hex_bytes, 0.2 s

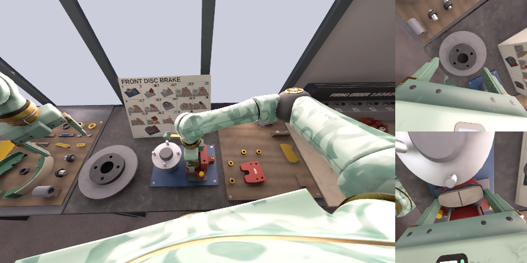R -24 518 242, -1 100 -1, -3 1 100, 103. L -438 371 227, 0 100 -1, 69 0 73, 100. Base. Head -12 54. Camera 595, 0 81 59, 100 0 0

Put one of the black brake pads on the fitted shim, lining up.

800800800800800800000800800800800800800174800800800800800
